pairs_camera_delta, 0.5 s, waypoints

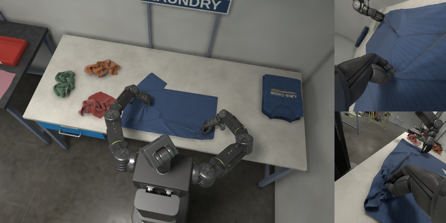R 267 147 1775, -7 72 68, -98 -17 7, 0, tips 17 42 102, 19 52 107, 4 44 105, -10 40 102, -24 42 92. L -150 -57 1871, 0 33 95, -98 -17 6, 0, tips 14 -45 99, 20 -53 106, 2 -47 104, -10 -43 102, -24 -45 92. Base. Camera 2467, 2 -45 -89

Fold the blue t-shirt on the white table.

R: position x=+8 y=+0 z=+1 rotation rx=+2.6 ry=+0.3 rz=-0.1 grip=+5 thumb thumb_x=-5 thumb_y=-13 thumb_z=+3 index index_x=-2 index_y=-4 index_z=-2 middle middle_x=+0 middle_y=+5 middle_z=+1 ring ring_x=+0 ring_y=+9 ring_z=+0 little little_x=+0 little_y=+8 little_z=+0 | L: position x=+0 y=+0 z=+0 grip=+10 thumb thumb_x=-2 thumb_y=+19 thumb_z=+5 index index_x=-2 index_y=+1 index_z=-1 middle middle_x=+1 middle_y=-5 middle_z=+1 ring ring_x=+0 ring_y=-9 ring_z=+0 little little_x=+0 little_y=-7 little_z=+0 | base forward=+0 left=+0 turn_left=+0.0
